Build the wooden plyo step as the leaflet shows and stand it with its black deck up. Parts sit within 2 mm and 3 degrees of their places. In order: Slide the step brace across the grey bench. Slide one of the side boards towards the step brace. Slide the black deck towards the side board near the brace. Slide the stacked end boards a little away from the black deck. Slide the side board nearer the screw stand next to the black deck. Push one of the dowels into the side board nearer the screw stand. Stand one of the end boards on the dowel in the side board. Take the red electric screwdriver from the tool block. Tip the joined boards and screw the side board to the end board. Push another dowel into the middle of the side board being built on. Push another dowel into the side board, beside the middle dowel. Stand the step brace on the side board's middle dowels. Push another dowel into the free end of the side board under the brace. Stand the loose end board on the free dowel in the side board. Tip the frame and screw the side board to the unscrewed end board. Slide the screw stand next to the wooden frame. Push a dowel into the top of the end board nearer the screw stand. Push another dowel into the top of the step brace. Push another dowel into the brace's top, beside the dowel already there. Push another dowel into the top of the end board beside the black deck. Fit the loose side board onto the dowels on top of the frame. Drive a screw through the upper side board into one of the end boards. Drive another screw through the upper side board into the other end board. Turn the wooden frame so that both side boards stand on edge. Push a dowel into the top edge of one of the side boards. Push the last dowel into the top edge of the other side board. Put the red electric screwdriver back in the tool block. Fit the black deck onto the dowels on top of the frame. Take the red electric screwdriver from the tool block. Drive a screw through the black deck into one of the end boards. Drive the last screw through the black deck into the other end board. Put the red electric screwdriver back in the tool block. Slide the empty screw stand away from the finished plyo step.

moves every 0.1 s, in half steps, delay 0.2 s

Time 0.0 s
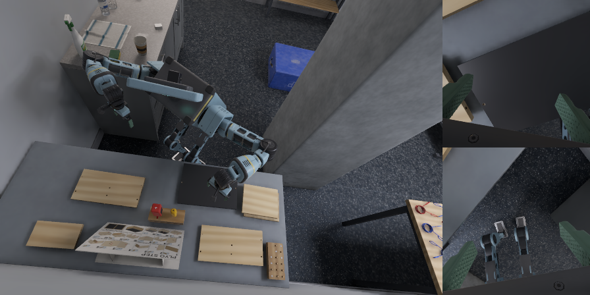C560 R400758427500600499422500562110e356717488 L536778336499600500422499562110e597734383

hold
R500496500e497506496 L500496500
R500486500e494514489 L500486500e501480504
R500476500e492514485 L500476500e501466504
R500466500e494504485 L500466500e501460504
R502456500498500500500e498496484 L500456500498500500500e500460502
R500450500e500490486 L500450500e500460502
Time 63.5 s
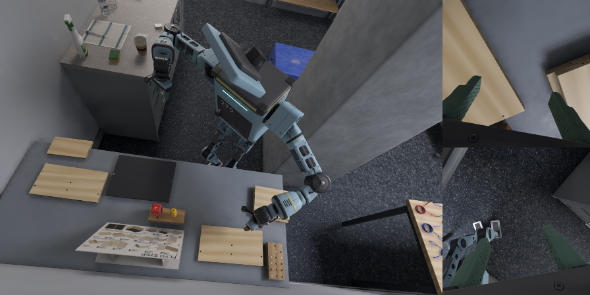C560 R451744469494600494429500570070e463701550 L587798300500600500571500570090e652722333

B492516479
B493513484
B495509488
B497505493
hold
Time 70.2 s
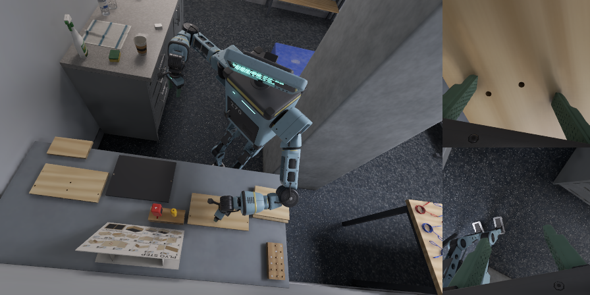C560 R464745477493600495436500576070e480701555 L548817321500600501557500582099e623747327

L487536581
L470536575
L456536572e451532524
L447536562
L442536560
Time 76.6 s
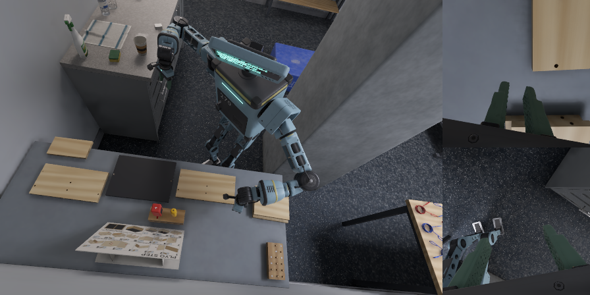C560 R449744490493600494435500576070e465701568 L568796322500600501534499594020e640725340

L578498435499490498500
L578498435500490500500
L578498435498490501500
L579498434498490501500
L579498434500490500500
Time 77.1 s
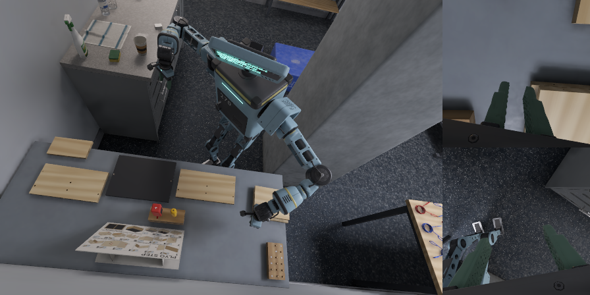C560 R449744490493600494435500576070e465701568 L590796303500600500525500597020e649713342

L578498435500490500500
L578498435500490500500
L578498435499490498500
L578500435499490498500
L570508438500490500500
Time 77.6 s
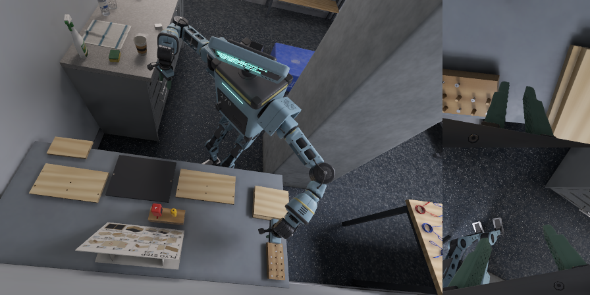C560 R449744490493600494435500576070e464701568 L614795283500600500515500599020e651709343

L562520445500492500500
L542532464499494498500
L518536484
L505524496
hold
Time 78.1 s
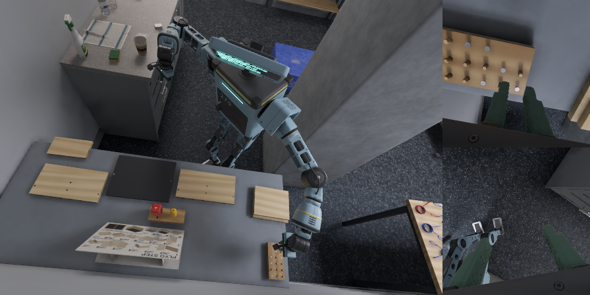C560 R449744490493600495435500576070e464701568 L628802271500600501508499600020e645720341

L500500500
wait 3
L500498500
L499498498
L499498498
hold
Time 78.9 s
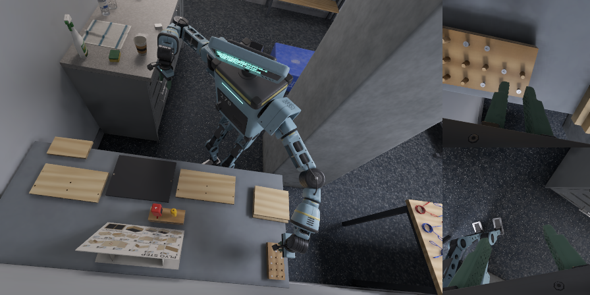C560 R449744490493600495435500576070e464701568 L628802271500600500508500600020e644720341

hold
L496516506
L491532510
L489540511501500502500
L492536507e491510499
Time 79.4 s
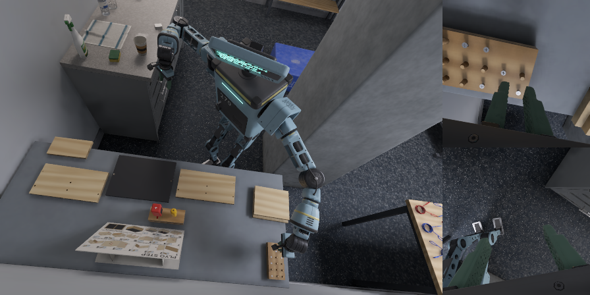C560 R449744490493600494435500576070e464700568 L627804272500600500508500600020e644721341

L496532506
L497524503
L499516503
hold
hold
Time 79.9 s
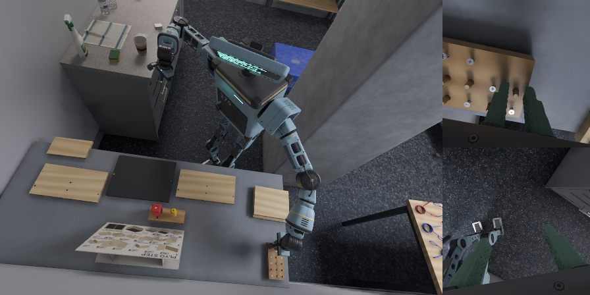C560 R449745490493600495435500576070e464700568 L625813273499600500508500600020e642725341

hold
L500500500500500500480
hold
hold
hold
hold
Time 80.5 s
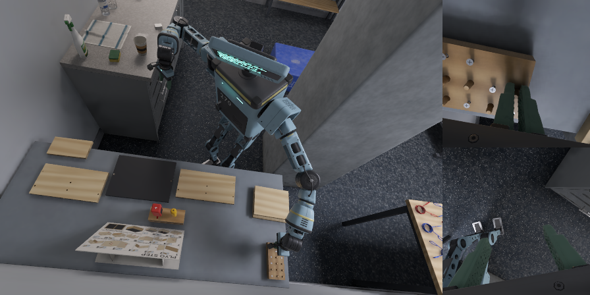C560 R449744490493600495435500576070e464700568 L625813273499600500508500600007e642725341

hold
L500492500
L500476500
L498460501
L495450504
L475456514500500500500
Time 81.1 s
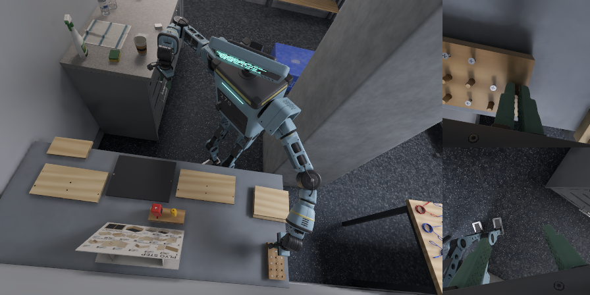C560 R449744490493600495435500576070e464700568 L625810273500600500508500600006e644722341

L441474530
L416490542
L409498547
L407500548
L407500548
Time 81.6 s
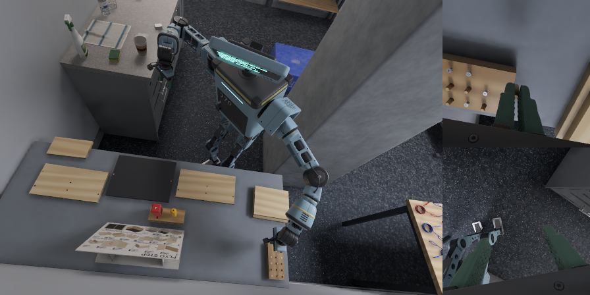C560 R449745490493600495435500576070e464700568 L611802281500600500508500600006e647716342

L405500548
L408500545
L406500546
L409500547
L409500547498500501500
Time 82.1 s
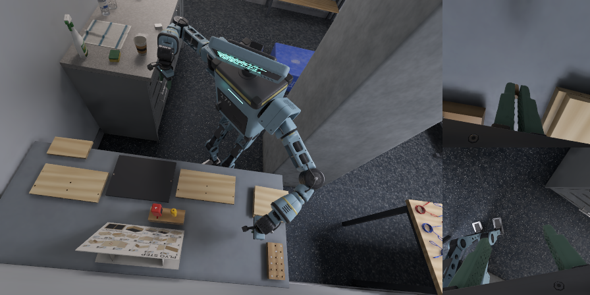C560 R449744490493600495435500576070e464700568 L588802293500600500508500600006e643721340

L407500548
L407498548e446532489
L409498547
L409500547
L409500547
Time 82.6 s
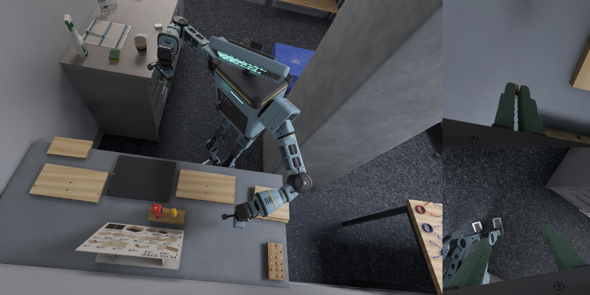C560 R449744490493600495435500576070e464700568 L560801307500600500508500600006e628732338

L407498548
L407500548
L409500547
L409498547
L409498547
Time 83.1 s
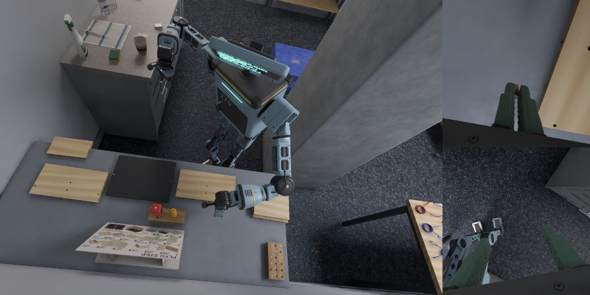C560 R449744490493600495435500576070e464701568 L535801320500600500508500600006e608742338

L407500548497500499500
L407500548
L407498548
L411498546e414496523
L409498547
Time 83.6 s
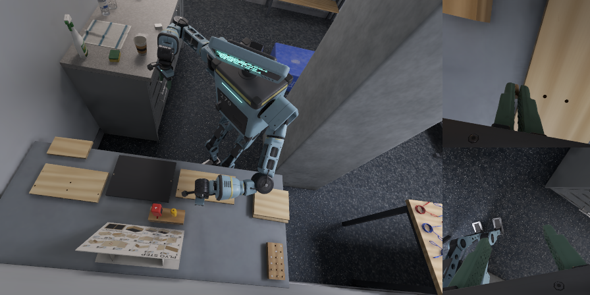C560 R449744490493600495435500576070e464700568 L512801332500600499508501600006e588746342

L412504543
L417514541
L437526531
L470536516
L491532506
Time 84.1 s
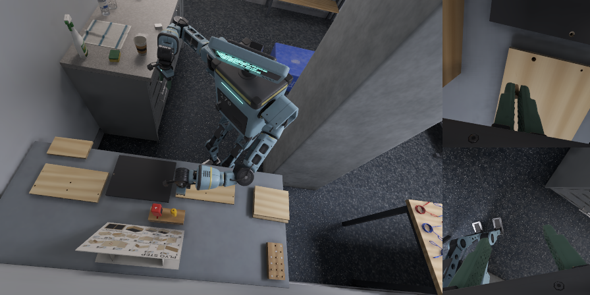C560 R449744490493600495435500576070e464701568 L485803346501600500508500600006e560744354

L498516501
hold
L500500500500502500500
hold
hold
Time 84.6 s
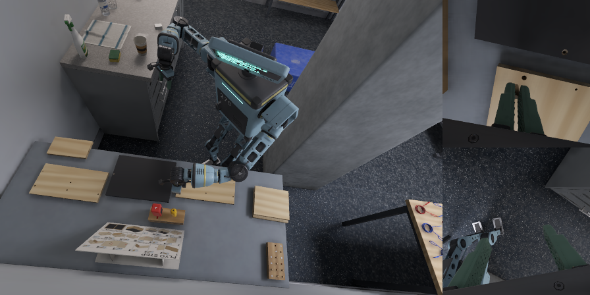C560 R449744490493600495435500576070e464701568 L483808347500600500508500600006e559746356

L497502508
L491504516
L493510514
L495512509
L498508505
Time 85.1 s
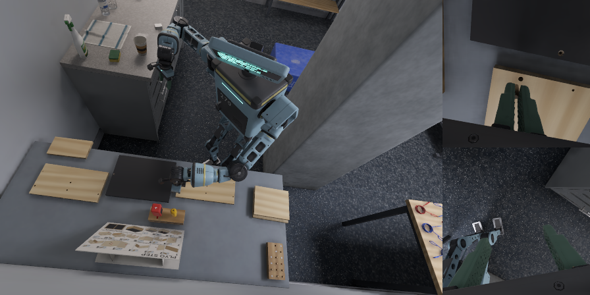C560 R449744490493600495435500576070e464701568 L482809350500600500509500600006e558746357

hold
hold
L500504500
L500508500
L500510500
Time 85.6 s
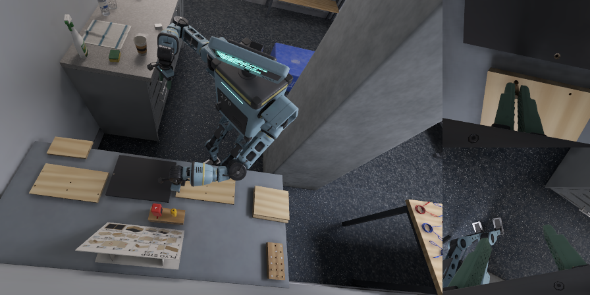C560 R449744490493600495435500576070e464701568 L481810350500600500509500600006e557746358

L500510500
L500512500
L500514500
L500516500
L502518499
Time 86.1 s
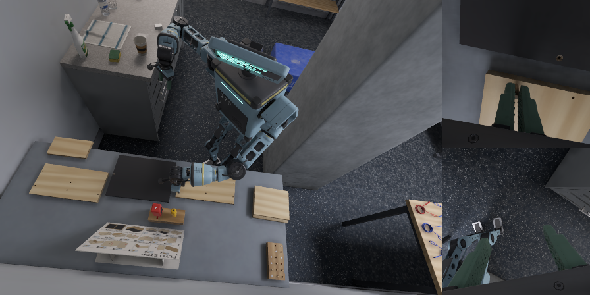C560 R449744490493600495435500576070e464701568 L481813350500600500509500600006e557747359

hold
L502512499
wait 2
L502506499500500500514
L502502499
hold
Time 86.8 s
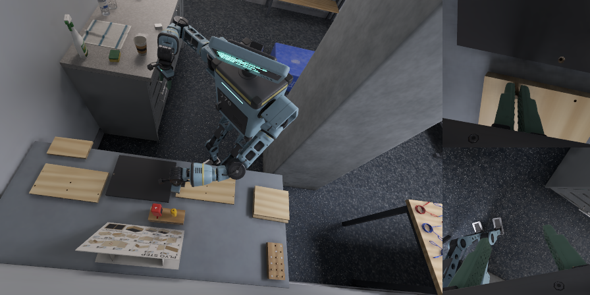C560 R449745490493600495435500576070e464701568 L481815350500600500509500600006e557748359

L497494499
L500486500
L500476500
L499474498
L500476494
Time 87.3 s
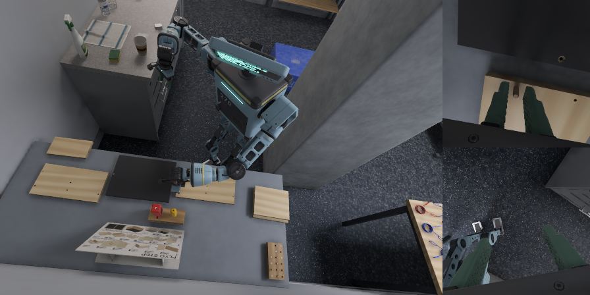C560 R449744490493600494435500576070e464701568 L481814350500600500509500600020e557748359

L499482487
L499490481
L498500484
L499508492
L499516498
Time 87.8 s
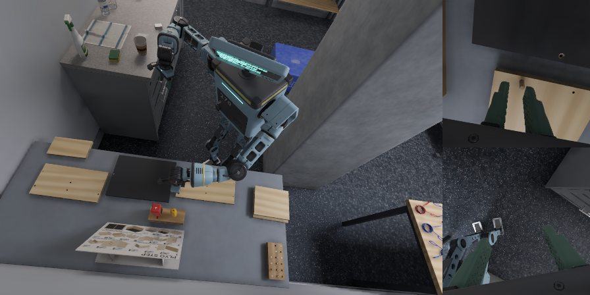C560 R449744490493600495435500576070e464701568 L481808347500600500509500600020e557745357

L500522500
L500524500
L502524499
L502528499
L502536499
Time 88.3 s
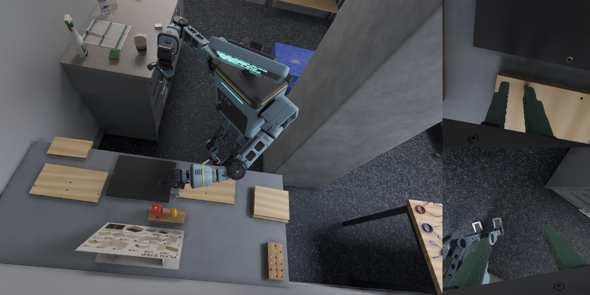C560 R449744490493600494435500576070e464701568 L481812346500600500509500600021e556746358

L502532499
hold
L502522499
L502510499
L502488499
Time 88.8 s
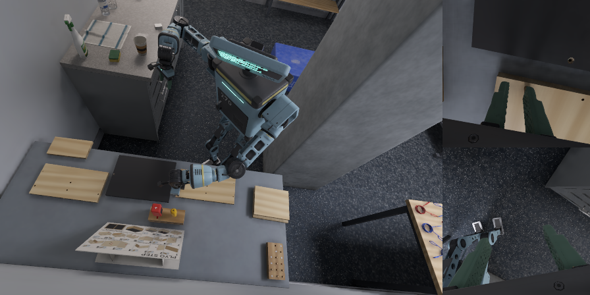C560 R449745491493600495435500576070e464701568 L481813347500600501509499600020e555746359

L500466500
L498454501e508482482
L500460500e505482485
L502480499
L500492500
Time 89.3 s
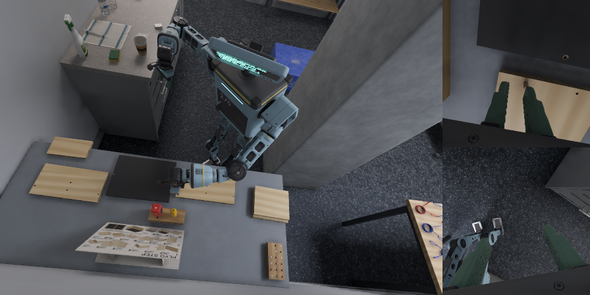C560 R449744490493600494435500576070e464701568 L481806346500600500509500600020e557744355

hold
hold
hold
L500502500 B500501506
B499501516
B499502528
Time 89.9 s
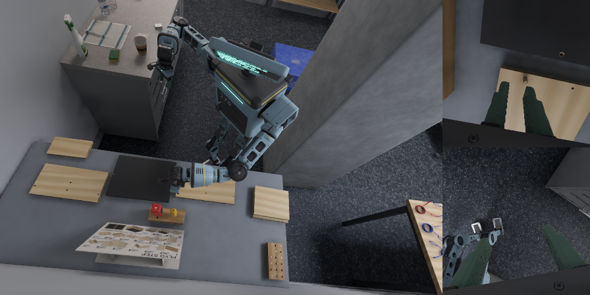C560 R449744490493600494435500576070e464701568 L481804346500600500509500600020e558743355

B499503538
B499504548
B498504557
B498505563
B497505569
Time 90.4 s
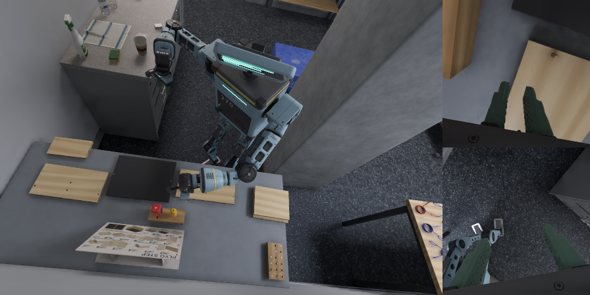C560 R448744472494600494425500566070e451701549 L500804335500600500495500600020e577743354

B497506574
B497506576
B498506577
B498505575
B497505572
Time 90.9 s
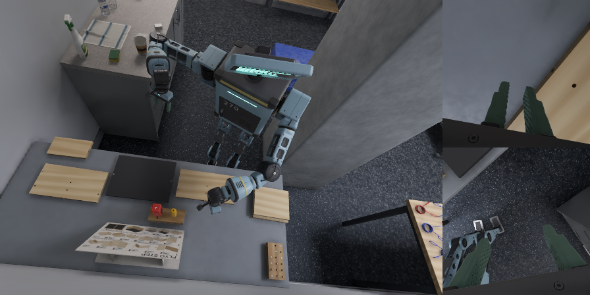C560 R453744438496600492410500543070e434701512 L541804320500600500468500595020e611743360

B497505569
B498505563
B498504554
B498504546
B499503537
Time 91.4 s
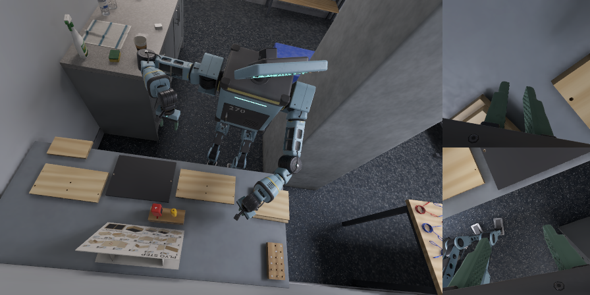C560 R467744408498600492402500518070e429701476 L583804317500600500444500583020e638743373

B500502526
B500501514
hold
hold
L512498518500492500540 B500500500
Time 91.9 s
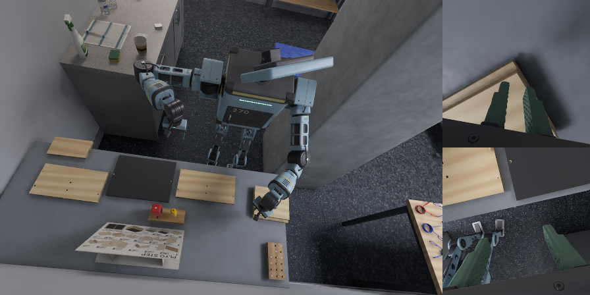C560 R475744397499600492400500507070e430701463 L599804319500600500436500576020e647743379

L528496536500482500540
L541496551500474500540
L547494562499468502540
L552494571500464500537
L555494574500464500500
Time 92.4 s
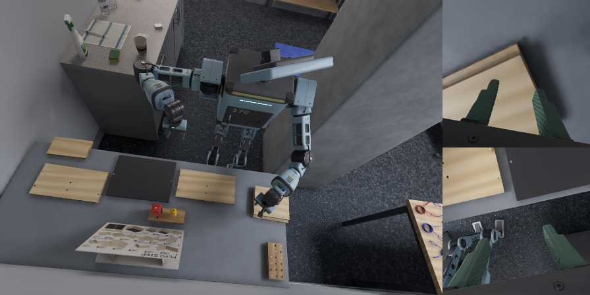C560 R474744397499600491400500507070e430701463 L606803327500600500425500566060e660749385

L555494574502464501500
L557492575502462501500
L555492574500462500500
L555496574500462500500
L550510566502466501500
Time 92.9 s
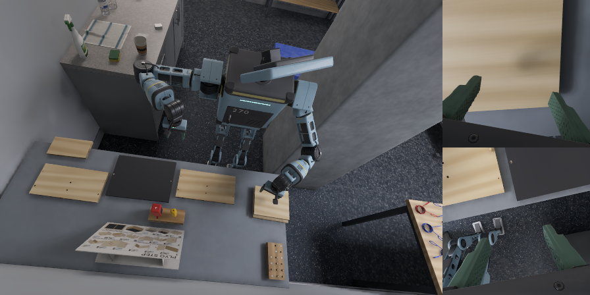C560 R474744397499600491400500507070e430701463 L621801348500600499406500535090e681754400

L542526553502474501500e546500549
L523536532500484500500e526502531
L508538512
L501524503
L500508500
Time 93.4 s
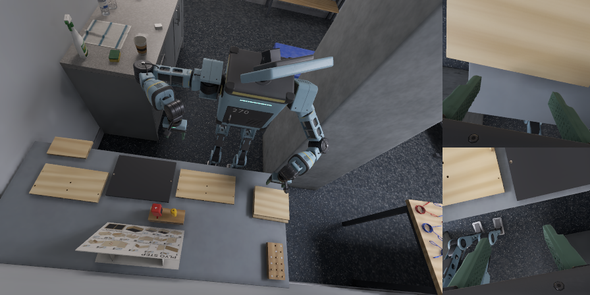C560 R474744397499600491400500507070e430701463 L632806362500600499401500511090e691755411

hold
hold
L495518502
L492536503502500501500
L491544505
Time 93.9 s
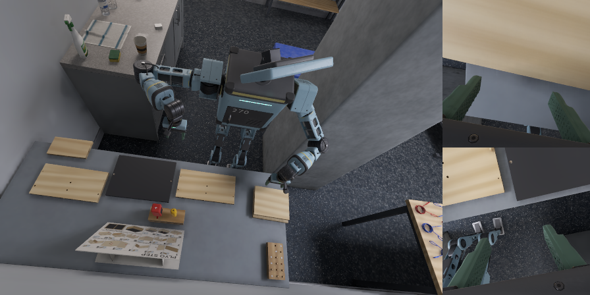C560 R474744397499600491400500507070e430701463 L631809362500600500401500511090e690756412

L492544503
L494536499
L497526492
L498514484
L498504475
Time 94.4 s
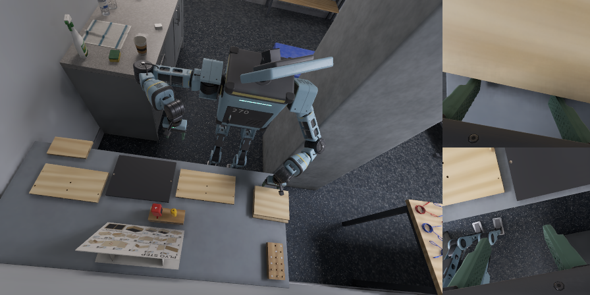C560 R474744397499600491400500507070e430701463 L630820362500600501401500511090e687759413

L497498462
L496498448
L496498444
L496500444
L496500444
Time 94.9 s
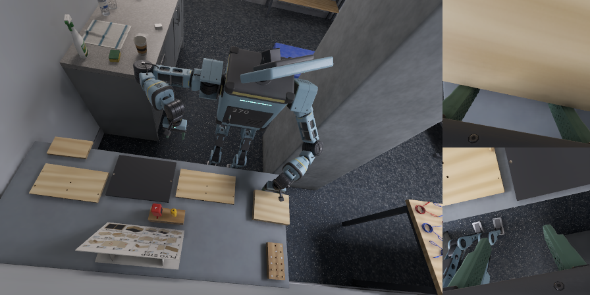C560 R474744397499600491400500507070e430701463 L629821351500600501401500511090e681759407

L495498446
L497498453
L498498460
L500500476
L499500493
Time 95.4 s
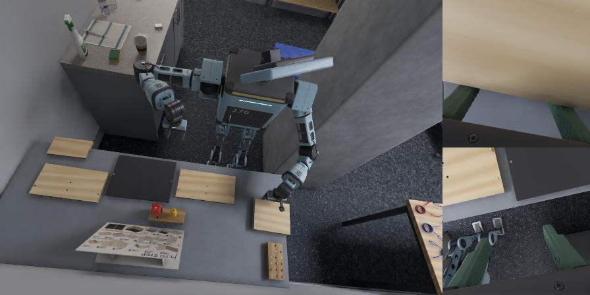C560 R474744397499600491400500507070e430701463 L628821338499600501401499511090e673758399

hold
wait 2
L500500500
L500500504
L501500512
L501492513
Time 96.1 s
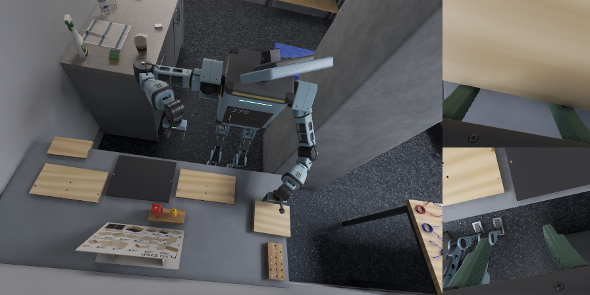C560 R474744397499600491400500507070e430701463 L627820337499600500401499511090e673758399

L501478507
L500456500
L499430497
L500416500e516470483
L499418502
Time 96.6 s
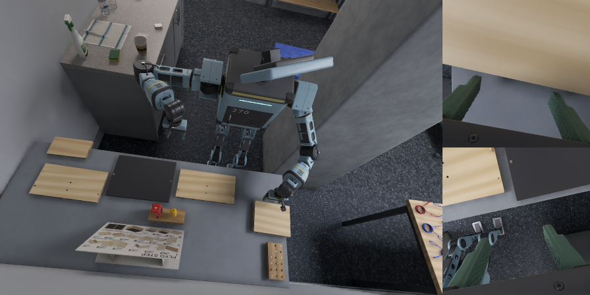C560 R474744397499600492400500507070e430701463 L628813339499600500401499511090e675757399

L500438500502500501500
L500474500
hold
hold
hold
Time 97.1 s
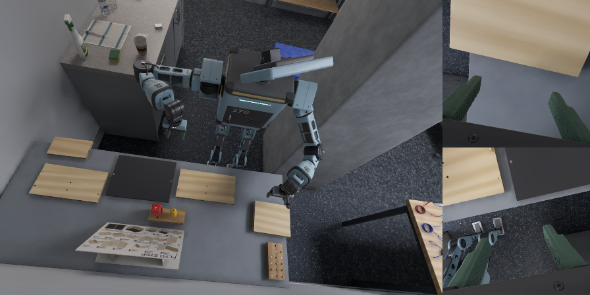C560 R474745397499600492400500507070e430701463 L628798339499600501401499511090e678751396

L502498481500500500480
L501496459500498500500
L499494438
L500494426499498497500
L502492416498496499500
L500496415
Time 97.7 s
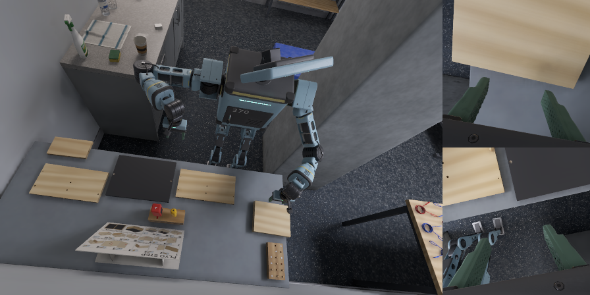C560 R474744397499600491400500507070e430701463 L628797328499600501401499510070e671748389

L502516431498498499500
L502538451
L500544474
L500538491
L503522499
